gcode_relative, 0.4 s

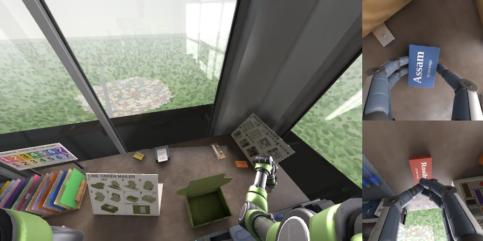R 395 -577 86, 4 -29 -96, 99 12 0, 0, tips 0 -6 144, 12 2 146, -12 2 146. L 157 689 23, 6 14 -99, 91 -42 0, 51, tips 0 34 145, 12 -34 147, -12 -34 147. Base. Camera 115 -1 973, 73 -2 -69, -2 -100 0

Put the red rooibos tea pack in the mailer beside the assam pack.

T1 G91 G1 X0.0 Y0.0 Z0.0 A0.0 B0.0 C0.0 S41.6
T1 M100 (thumb) 0.0 -30.8 3.8
T1 M100 (index) 0.0 34.0 2.8
T1 M100 (middle) 0.0 35.0 2.8
T2 G91 G1 X2.1 Y-3.2 Z26.3 A-0.3 B1.3 C-1.0 S35.6
T2 M100 (thumb) 0.0 -2.7 0.2
T2 M100 (index) 0.0 2.6 -0.1
T2 M100 (middle) 0.0 3.2 -0.1
